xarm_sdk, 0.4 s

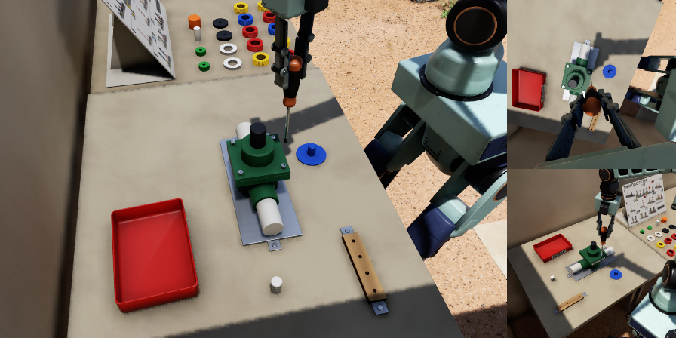R 410 -37 278, 0 1 -100, -94 -33 0, 32. Base. Camera 726 516 717, -27 -62 -74, -92 40 1
arm.set_servo_cartesian([409.7, -36.5, 278.3, 179.9, 0.5, -70.9])
arm.set_gripper_position(199)
base.move(0.0, 0.0, 0.0)

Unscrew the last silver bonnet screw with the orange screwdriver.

arm.set_servo_cartesian([417.9, -64.5, 276.3, 179.7, 0.5, -122.7])
arm.set_gripper_position(149)
base.move(-0.1, 0.1, 0.0)
